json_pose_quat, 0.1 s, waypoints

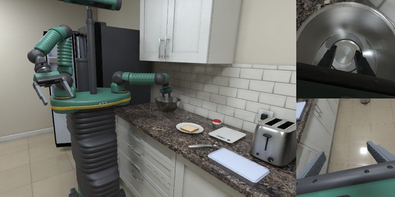R 382 -277 1231, 64 23 -73, 27 -96 -7, 110. L 27 734 1021, -18 34 -92, 89 45 0, 48. Base. Camera 1270 -400 1429, -79 57 -23, 58 81 2
{"right": {"position": [0.382, -0.277, 1.231], "rotation": [0.083, -0.924, -0.113, -0.356], "gripper": 0.110}, "left": {"position": [0.027, 0.734, 1.021], "rotation": [0.167, -0.513, -0.836, -0.100], "gripper": 0.048}, "base": [0.000, 0.000, 0.000]}

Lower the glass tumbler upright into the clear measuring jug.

{"right": {"position": [0.382, -0.278, 1.230], "rotation": [0.083, -0.924, -0.113, -0.357]}, "left": {"position": [0.026, 0.736, 1.004], "rotation": [0.168, -0.514, -0.835, -0.105], "gripper": 0.057}}
